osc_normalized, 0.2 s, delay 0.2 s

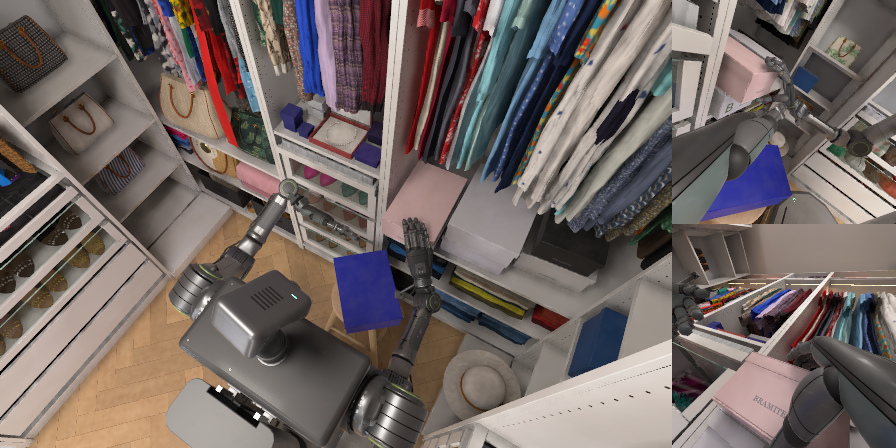R 678 -42 843, 79 59 -18, 7 20 98, 114, tips 18 -22 142, 25 135 142, 5 133 145, -15 133 140, -33 134 115. L 487 197 843, -74 -50 -45, -59 80 10, 35, tips 66 -123 88, 32 -171 115, 6 -182 121, -21 -172 116, -47 -143 105. Camera -23 -242 2107, 42 31 -86, 52 -85 -5

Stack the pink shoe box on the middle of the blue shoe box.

[-0.002, -0.029, -0.003, 0.014, -0.018, -0.063, -1.00, 0.000, 0.000, 0.000, 0.000, 0.000, 0.000, 0.000, 0.000, 0.000, 0.000, 0.000, 0.000, -0.002, -0.009, 0.009, 0.000, 0.000, 0.000, 0.000, 0.000, 0.000, 0.38, 0.000, 0.000, 0.000, 0.000, 0.000, 0.000, 0.000, 0.000, 0.000, 0.000, 0.000, 0.000, 0.000, 0.000, 0.000]
